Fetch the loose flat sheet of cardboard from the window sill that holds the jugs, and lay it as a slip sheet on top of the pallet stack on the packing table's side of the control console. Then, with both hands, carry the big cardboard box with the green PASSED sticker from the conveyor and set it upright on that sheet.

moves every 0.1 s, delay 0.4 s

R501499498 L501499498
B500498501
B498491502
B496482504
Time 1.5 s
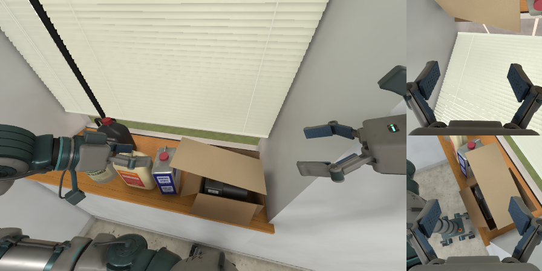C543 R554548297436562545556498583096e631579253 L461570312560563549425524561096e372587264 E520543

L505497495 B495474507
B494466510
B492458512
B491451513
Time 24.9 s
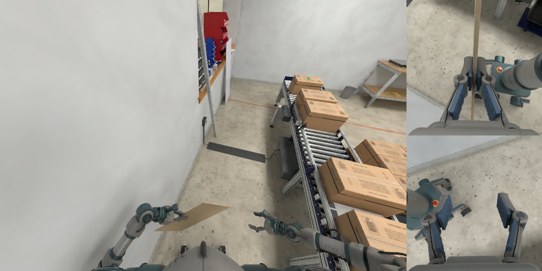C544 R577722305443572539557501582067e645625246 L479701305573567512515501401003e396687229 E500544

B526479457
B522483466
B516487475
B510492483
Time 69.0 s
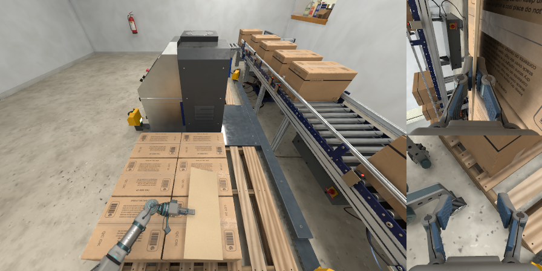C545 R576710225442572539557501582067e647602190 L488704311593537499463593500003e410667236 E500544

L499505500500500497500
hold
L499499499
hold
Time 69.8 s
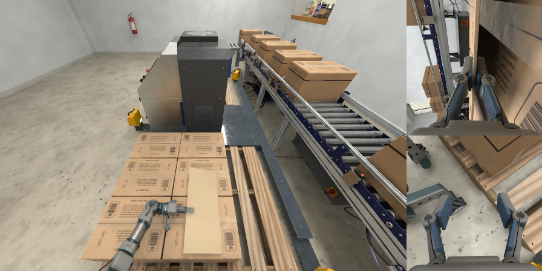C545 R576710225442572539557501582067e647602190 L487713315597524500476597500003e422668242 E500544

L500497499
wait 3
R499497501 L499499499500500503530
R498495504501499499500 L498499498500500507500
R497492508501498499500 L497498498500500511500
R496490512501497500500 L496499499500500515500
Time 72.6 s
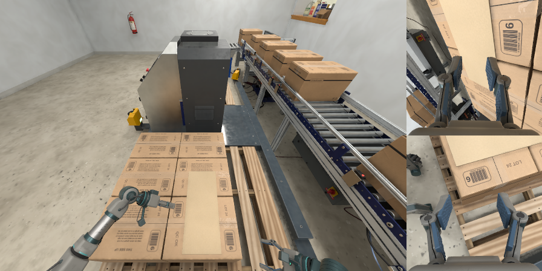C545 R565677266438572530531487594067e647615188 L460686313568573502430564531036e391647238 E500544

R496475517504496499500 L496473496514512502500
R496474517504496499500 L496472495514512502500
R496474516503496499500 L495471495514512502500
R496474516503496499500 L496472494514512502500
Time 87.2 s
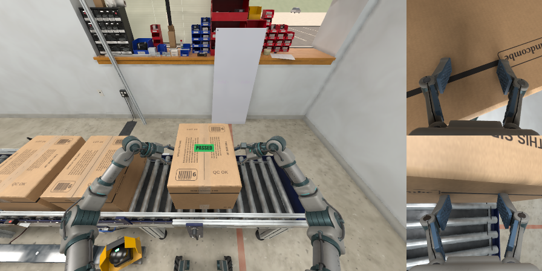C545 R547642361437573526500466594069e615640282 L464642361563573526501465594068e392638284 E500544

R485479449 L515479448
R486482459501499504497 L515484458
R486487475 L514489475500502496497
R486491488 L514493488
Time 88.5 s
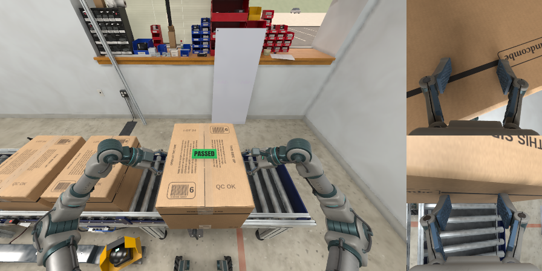C545 R547623335437573527499465594069e625632276 L464623336563572527500465594068e382630277 E500544

B465505511
B457507514
B449508517
B443508519
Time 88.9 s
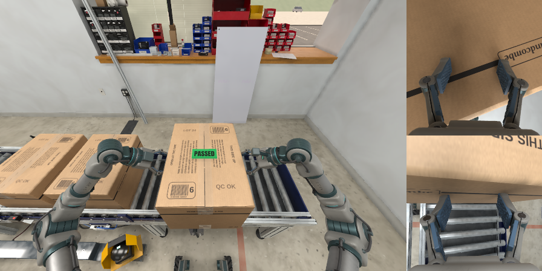C545 R547623335437573527499465594069e625632275 L464623335563573527500465594068e382630278 E500544

B438509521
B435509522
R486494496 B433509522
B434509522
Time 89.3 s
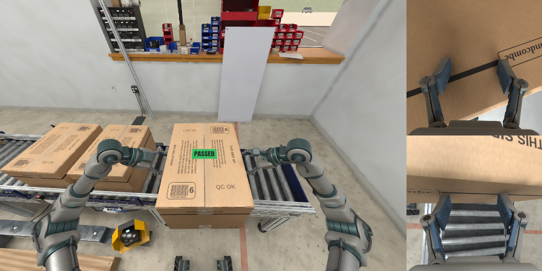C545 R547623335437573527499465594069e626632277 L464623335563573527500465594068e383630281 E500544

B436509522
B439508521
B444508519
B451507517
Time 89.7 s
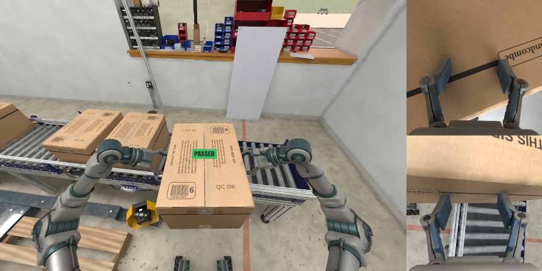C545 R547623335437573527499465594069e627632278 L464623336564572527500465594068e383630282 E500544

B459506514
B467505511
B477504508
B488502504
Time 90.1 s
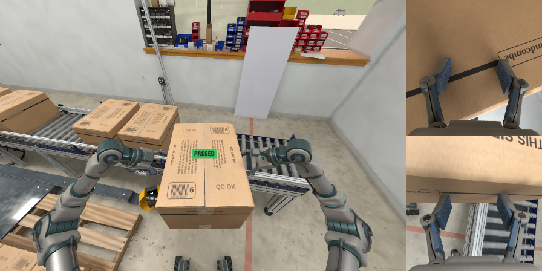C544 R547623336437573527499465594069e627632278 L464623336564572527500465594068e383630282 E500544

B496501503
B501503510
B502508522
B503513535
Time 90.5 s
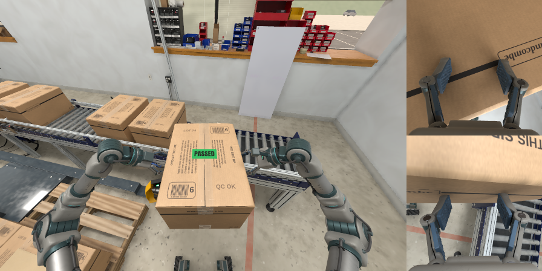C544 R547623336437573527499465594069e626632277 L465623336564572527500465594068e383630279 E500544

B503518546
B503521555
B503523563
B503525570
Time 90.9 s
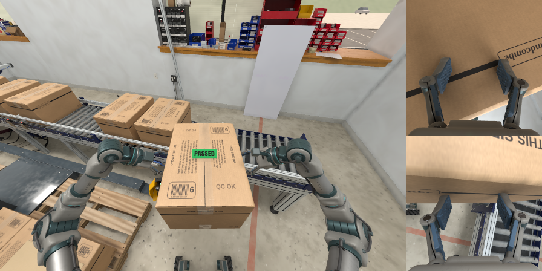C545 R546623335437573527500465594069e625632273 L464623336563573527501465594068e381630279 E500544

B503526574
B503527575
B503527575
B503526573
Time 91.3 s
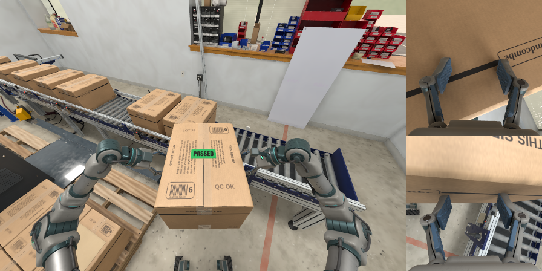C545 R546623335437573527499465594069e627632272 L463623336563573527500465594068e384630279 E500544

B503524569
B503522562
B503519553
B502515543
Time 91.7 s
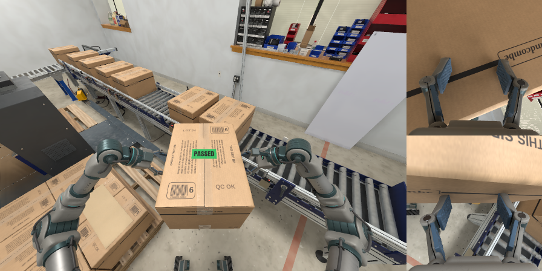C545 R547623335437573527499465594069e629632272 L464623336564572527500465594068e385630280 E500544

B501511532
B501507519
B501503507
hold
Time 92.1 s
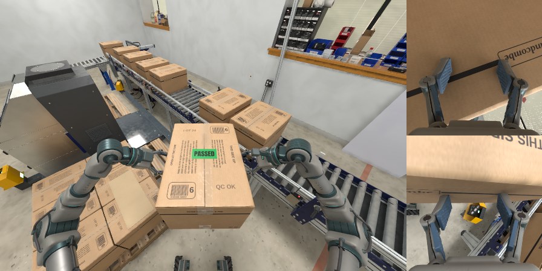C545 R547623335437573527499465594069e629632273 L465623336564572527500465594068e385630279 E500544

hold
hold
hold
hold
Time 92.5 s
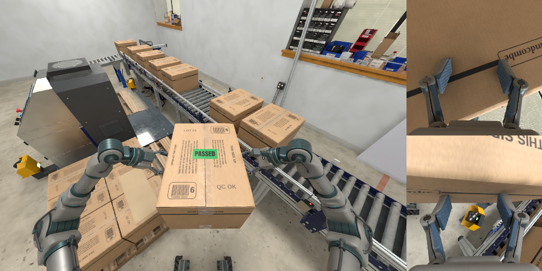C545 R548623335437573527499465594069e628632275 L465623336564572527500465594068e384630278 E500544

B501500501
B504502508
B509505519
B516508531
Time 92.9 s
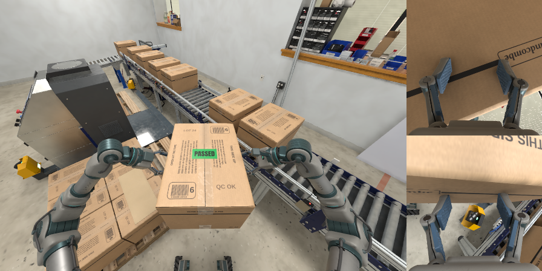C545 R547623335437573527499465594069e625632275 L464623336563573527500465594068e382630277 E500544

B522511543
B527515554
B530518563
B533519569
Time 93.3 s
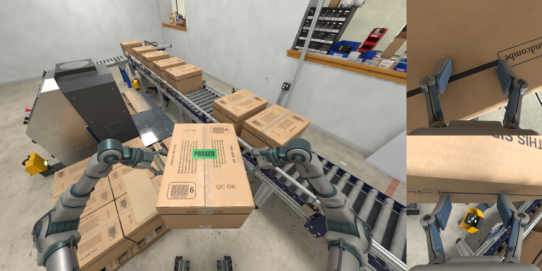C544 R547623336437573527499465594069e625632274 L464623336563573527501465594068e382630279 E500544

B536520573
B537521575
B536521574
B534520572
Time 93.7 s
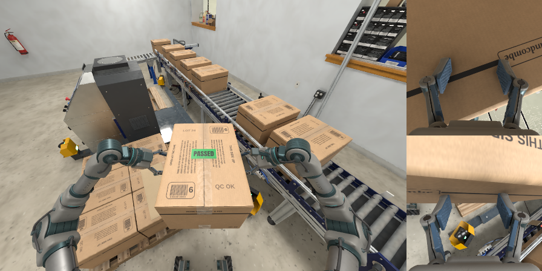C545 R546623335437573527499465594069e626632271 L463623336563573527500465594068e383630278 E500544

B532518567
B529516559
B524513549
B519510538
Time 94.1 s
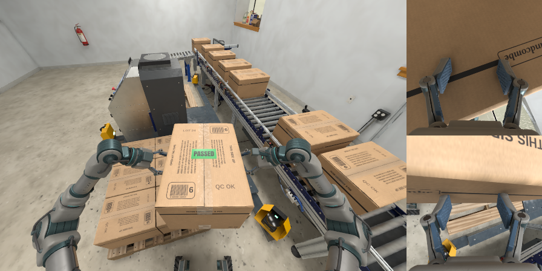C545 R546623335437573527499465594069e627632270 L464623336563573527500465594068e384630278 E500544

B513507527
B506504514
hold
hold
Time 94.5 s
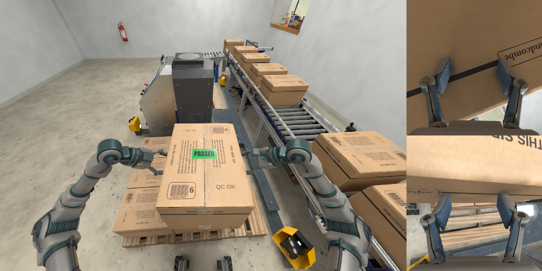C545 R547623335437573527499465594069e628632272 L465623335564572527500465594068e384630277 E500544

hold
hold
hold
hold
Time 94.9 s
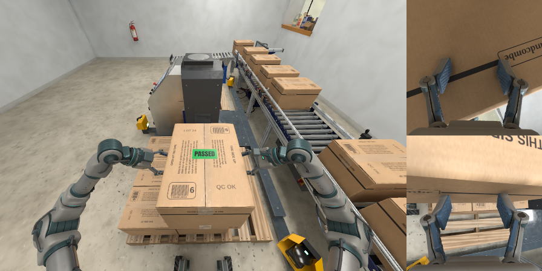C545 R548623335437573527499465594069e627632275 L465623336564572527500465594068e383630277 E500544

hold
hold
hold
R486498499 L514499498
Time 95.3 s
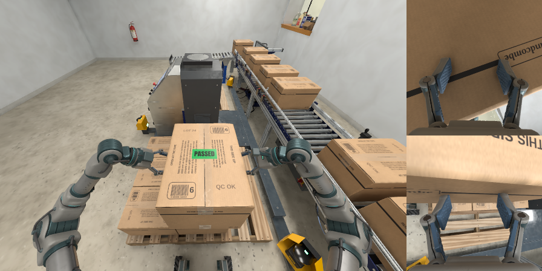C545 R547623335437573527499465594069e625632275 L464623336563573527500465594068e382630277 E500544

R485505502 L513506501
R485518509 L513518508
R484530515 L513530515
R484538519 L513539518
R483541520 L513541519
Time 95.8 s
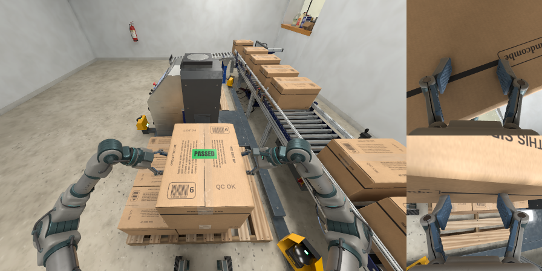C545 R547623336437573527499465594069e625632275 L464624336563572527500465594068e382630277 E500544

R483541519 L513541519
R482541519 L514541519
R482540519 L514542519501501496500
R482540519 L515542519
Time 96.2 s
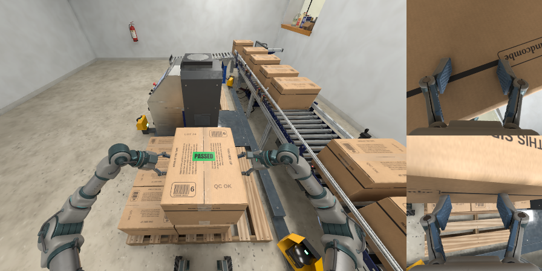C545 R546638343437573527499465593069e624639274 L464638343564572527501465594068e383637276 E500544

R482540519 L515540519
R482540519 L515539519
R481540518 L515540519
R480540518 L516540518
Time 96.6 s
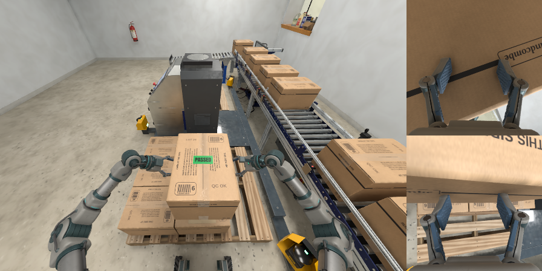C545 R546659353437573527499464593069e620647274 L463659353564572527501465594068e386645275 E500544

R480541514501500504500 L517541515
R480542510 L518542512
R480543507 L518543508
R480543506 L519543507
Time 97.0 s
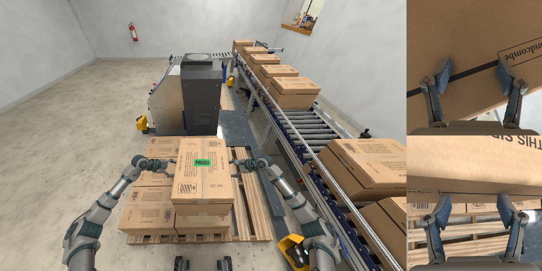C545 R545680362437573527499465594069e614655276 L462680363564572527501465594068e392653277 E500544

R479542506 L519542506501500496500
R479541505 L520541506
R478534503 L520534505
R479525502 L520525503
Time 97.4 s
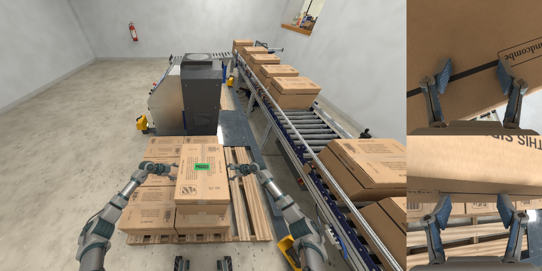C545 R544702368437573527500464593068e606662277 L462702369564573526502465594068e400660278 E500544

R479514500 L521513501
R479507498 L521507500
R478503498 L521503499
R479501499 L521501499
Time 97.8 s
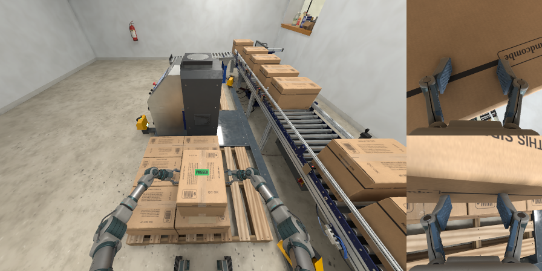C545 R544724371437573527500464593068e596667279 L462724372563573526502465594068e409666280 E500544

R479499498 L521499499
R479499498 L521498499
L521499499
hold
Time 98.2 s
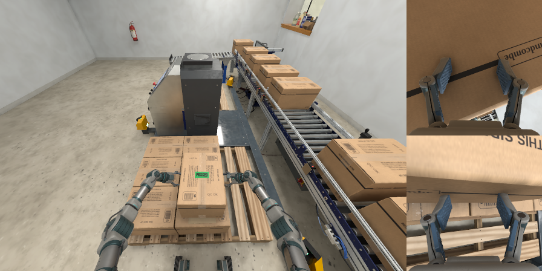C545 R544732372437573528500464593069e591669280 L462732373563573526502464593068e415668282 E500544

hold
R484499498499499503527 L517498499499500497526
R490499498 L511498499
R502498498 L498498499
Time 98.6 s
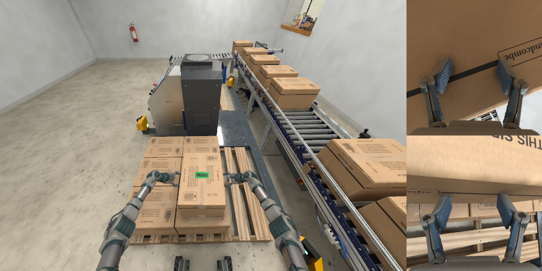C544 R544733374436572528500463593069e590669282 L462733374564572527502463593069e416668284 E500544

R518494498 L483495498
R529491493 L472492493
R527486489 L474486488
R521476480 L480476479
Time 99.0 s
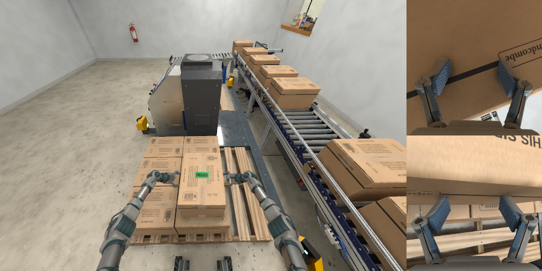C545 R543734373435571527500464593087e589669282 L462734373565571526502464593080e417668284 E500544

R515466472 L486467471
R512461467 L489461466
R511460466 L490460465
R510461466 L491461466
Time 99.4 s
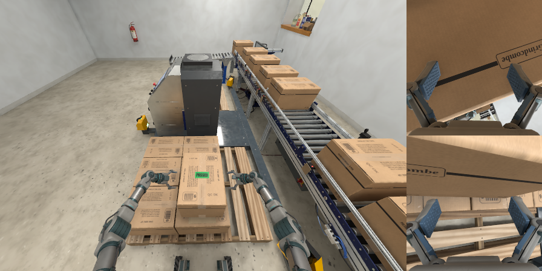C545 R552731371434570527500464593096e596669279 L453731371566571526501464593096e410667281 E500544

R510461467 L491461466
R510461467 L490461466
R510461467 L490462466
R509465470 L491464470
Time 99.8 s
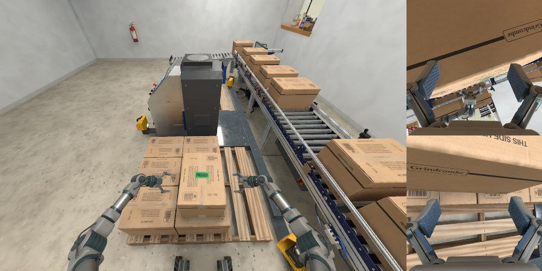C544 R558716358435571528500464593096e615666266 L447716359565571527500464593096e391665267 E500544

R508470475 L493470475
R505481484 L496481484
R502490493 L498490492
R501496498
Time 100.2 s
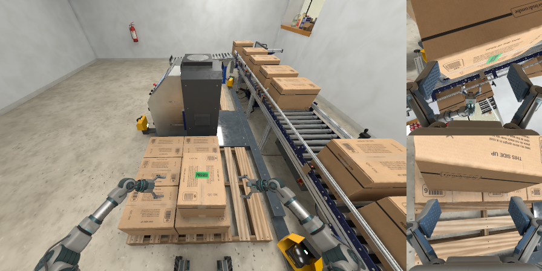C544 R562699344435571528501464593096e629658255 L443700344565571527500464593096e377656255 E500544

hold
R500498499
hold
L500498499
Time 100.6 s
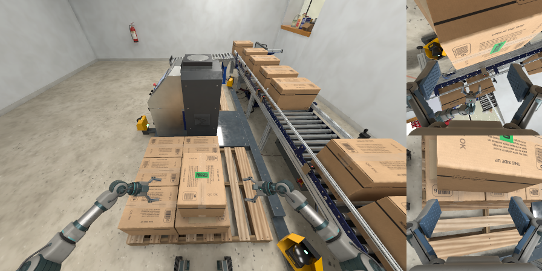C544 R565691337435570527500464593096e634652250 L441691337566570527500464593096e371649250 E500544

R500498499
hold
R499498499
hold
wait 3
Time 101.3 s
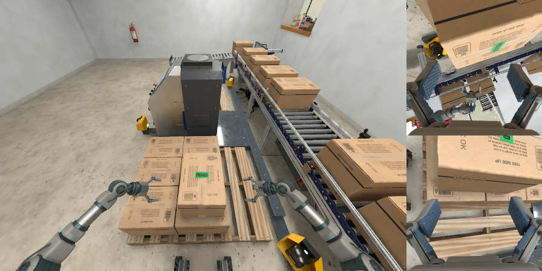C544 R565691337434570527500464593096e634652249 L441691337566570526501464593096e371649250 E500544

hold
hold
hold
hold
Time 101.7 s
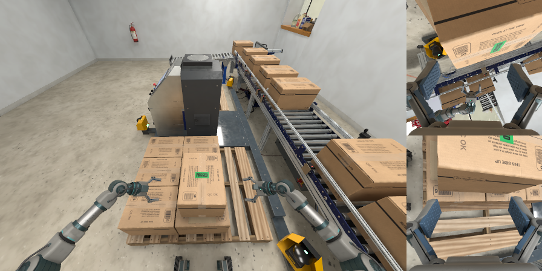C544 R564691337434570527500464593096e634652249 L441691337566570526501464593096e371649250 E500544

hold
hold
hold
hold
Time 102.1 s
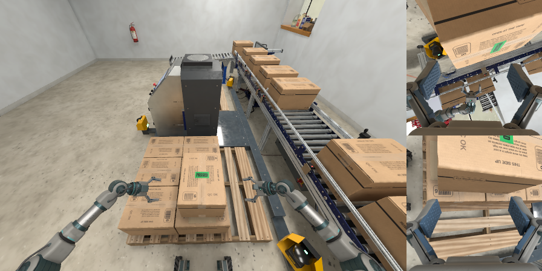C544 R564691337434570527500464593096e634652249 L441691337566570526501464593096e371649250 E500544

done
